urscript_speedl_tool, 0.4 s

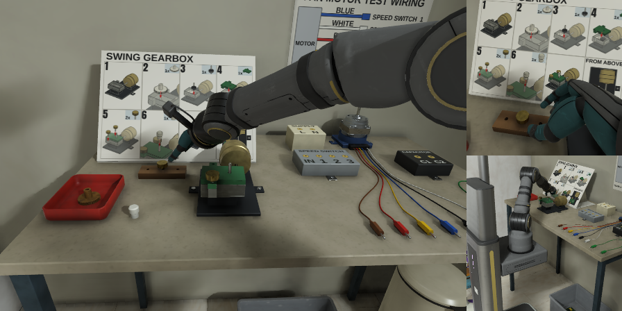R -121 261 558, -64 76 13, 17 -3 99, 21, tips 13 16 104, 13 63 105, 5 36 62. Base. Camera 1179, 2 42 91, 100 -4 0

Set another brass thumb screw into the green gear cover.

speedl(in_tool([0.003, 0.013, 0.021, -0.03, -0.02, 0.02]), a=5)
rq_move(188)
set_thumb([0.000, 0.000, 0.000])
set_index([0.000, 0.000, 0.000])
set_middle([0.000, 0.000, 0.000])
set_base([0.000, 0.000, 0.000])
